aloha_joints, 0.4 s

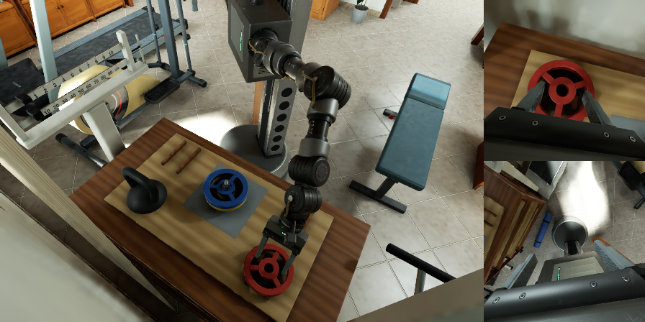R joints 163 2 -105 98 -58 70 -162, 316 9 389, 0 0 -100, 0 -100 0, 110. L joints 21 112 -70 67 -12 20 -56, 274 945 76, 46 42 -79, 68 -74 0, 73. Torso joints 642. Base. Camera 445 1147 854, -19 -58 -79, -96 26 4
[0.359, 1.947, -1.217, 1.161, -0.216, 0.343, -0.971, 0.66, 2.841, 0.026, -1.825, 1.708, -1.018, 1.220, -2.825, 1.00, 0.642, 0.000, 0.000, 0.000]

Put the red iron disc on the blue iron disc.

[0.380, 1.902, -1.269, 1.147, -0.177, 0.319, -0.972, 0.30, 2.841, 0.028, -1.825, 1.709, -1.018, 1.219, -2.825, 1.00, 0.642, 0.000, 0.000, 0.000]
